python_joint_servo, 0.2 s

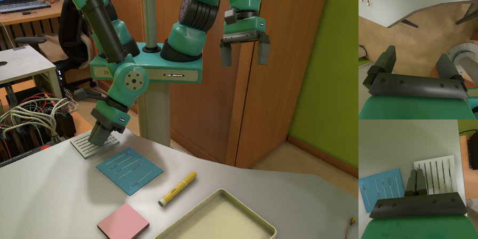R joints -22 58 113 -98 56 -27, 651 -37 38, 49 -46 -74, -69 -72 -1, 1. L joints 16 13 119 139 -21 -22, 517 345 224, 44 6 -90, -53 -79 -31, 94. Camera 1220 230 504, -83 -6 -56, -8 100 1
right.servo_j([-0.379, 1.013, 1.976, -1.710, 0.972, -0.469])
right.gripper.move(0.001)
left.servo_j([0.273, 0.221, 2.078, 2.432, -0.363, -0.388])
left.gripper.move(0.094)

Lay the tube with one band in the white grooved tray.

right.servo_j([-0.370, 1.020, 1.973, -1.710, 0.970, -0.470])
right.gripper.move(0.005)
left.servo_j([0.272, 0.221, 2.077, 2.430, -0.364, -0.386])
